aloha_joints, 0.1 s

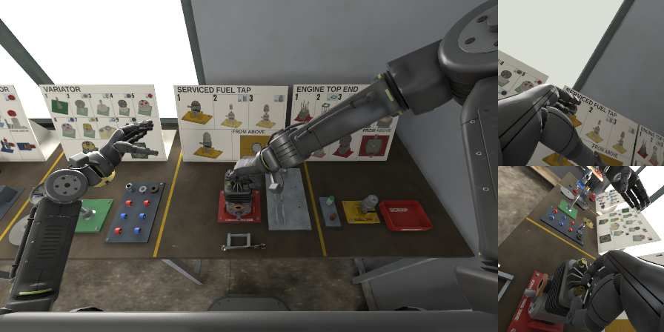R joints 114 16 -142 113 49 -8 58, 431 9 180, 0 0 -100, 31 95 0, 11, tips 14 23 90, 15 56 91, 5 36 62, -8 34 55, -18 33 50. L joints -7 34 14 117 84 -37 33, 504 255 299, 38 -90 -22, -92 -35 -17, 81, tips 13 10 103, 18 -89 104, 3 -89 105, -11 -90 102, -24 -88 86. Torso joints 811. Base. Head 0 53. Camera 128 1 673, 60 0 -80, 0 -100 0
[-0.115, 0.592, 0.241, 2.040, 1.469, -0.651, 0.568, 1.00, 0.013, 0.010, 0.103, 0.018, -0.089, 0.104, 0.003, -0.089, 0.105, -0.011, -0.090, 0.102, -0.024, -0.088, 0.086, 1.991, 0.282, -2.474, 1.971, 0.847, -0.133, 1.015, 0.14, 0.014, 0.023, 0.090, 0.015, 0.056, 0.091, 0.005, 0.036, 0.062, -0.008, 0.034, 0.055, -0.018, 0.033, 0.050, 0.811, 0.000, 0.000, 0.000, -0.001, 0.921]

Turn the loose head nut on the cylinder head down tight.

[-0.115, 0.590, 0.240, 2.038, 1.471, -0.651, 0.563, 1.00, 0.013, 0.010, 0.103, 0.018, -0.089, 0.104, 0.003, -0.089, 0.105, -0.011, -0.090, 0.102, -0.024, -0.088, 0.086, 2.051, 0.180, -2.586, 1.902, 0.653, 0.100, 1.139, 0.14, 0.014, 0.023, 0.090, 0.015, 0.056, 0.091, 0.005, 0.036, 0.062, -0.008, 0.034, 0.055, -0.017, 0.033, 0.050, 0.812, 0.000, 0.000, 0.000, -0.002, 0.921]
